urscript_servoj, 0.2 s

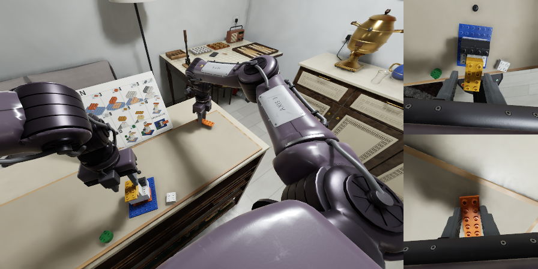R joints 99 32 -127 46 -71 28 -101, 624 -388 47, 0 1 -100, 46 -89 -1, 31. L joints 128 18 -113 114 -65 28 -9, 399 30 172, 0 0 -100, -24 -97 0, 43. Torso joints 710. Base. Camera 124 -47 580, 56 -38 -73, -56 -83 0
servoj([1.7270, 0.5566, -2.2175, 0.7993, -1.2345, 0.4846, -1.7620]) # right
rq_move(183) # right
servoj([2.2344, 0.3117, -1.9800, 1.9892, -1.1405, 0.4948, -0.1547]) # left
rq_move(156) # left
set_torso([0.710])
set_base([0.000, 0.000, 0.0000])

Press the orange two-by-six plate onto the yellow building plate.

servoj([1.8089, 0.6441, -2.1228, 1.0501, -1.3024, 0.3677, -1.5811]) # right
rq_move(255) # right
servoj([2.2527, 0.4569, -2.0153, 2.0570, -1.1754, 0.4698, -0.1195]) # left
set_base([0.000, 0.000, -0.0001])
